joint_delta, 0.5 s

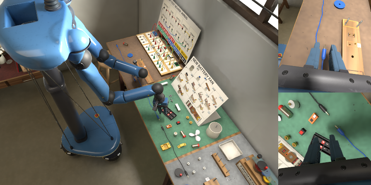R joints 19 11 100 -9 -97 -76, 506 -402 103, 16 -22 -96, -79 56 -26, 25. L joints -37 28 51 -41 -110 -56, 484 78 50, 0 77 -64, 100 0 0, 25. Torso joints 729. Base. Camera 59 -1056 1339, 23 56 -80, 93 -38 0

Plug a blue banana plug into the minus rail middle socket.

R500500500500500500500 L504528419513541537492 B500500500
